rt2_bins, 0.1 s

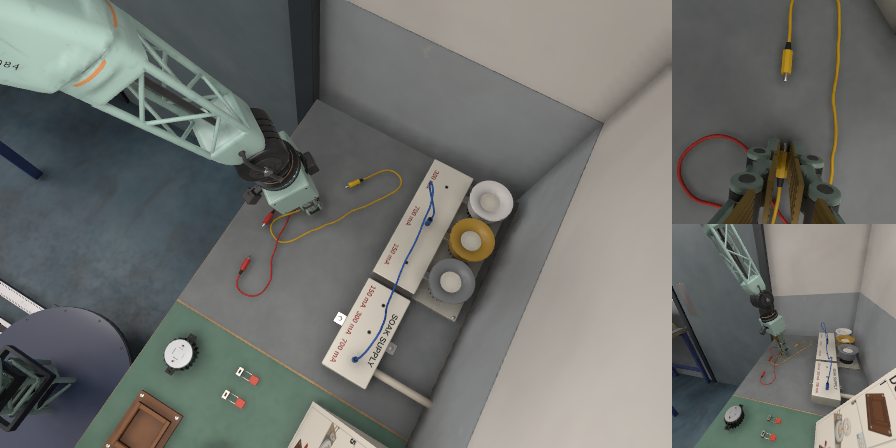R 759 -498 26, 22 -16 -96, -58 -82 0, 11. Base. Camera 443 -705 969, 30 13 -94, 51 -86 4

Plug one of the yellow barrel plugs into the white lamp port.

0 128 128 130 128 128 128 255 128 128 128
